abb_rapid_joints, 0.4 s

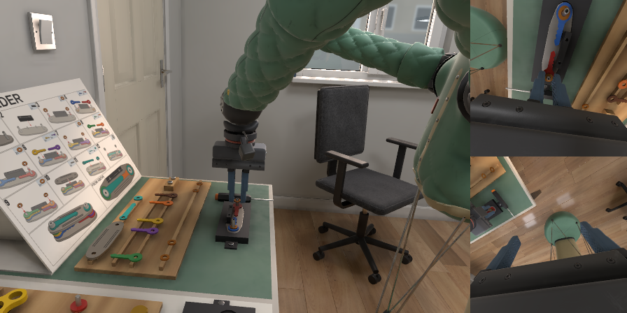R joints 105 22 -79 118 -71 97 -81, 537 84 1114, 0 0 -100, 0 -100 0, 110. L joints -44 122 29 130 96 -61 -17, 577 338 862, 0 0 -100, 97 26 0, 15. Torso joints 564. Base. Camera 359 993 1190, 31 -89 -32, -94 -34 4
T_ROB_R: MoveAbsJ [104.7,22.1,-79.4,118.3,-70.6,97.4,-81.3], vmax, fine, tool0;
T_ROB_R: g_MoveTo 110.0;
T_ROB_L: MoveAbsJ [-43.5,122.5,29.3,130.0,96.4,-61.1,-16.9], vmax, fine, tool0;
T_ROB_L: g_MoveTo 14.6;
Set_torso [563.9];
Set_base [0.0,0.0,0.0];

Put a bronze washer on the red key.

T_ROB_L: MoveAbsJ [-44.4,122.7,29.0,130.0,95.5,-60.2,-16.4], vmax, fine, tool0;
T_ROB_L: g_MoveTo 0.0;
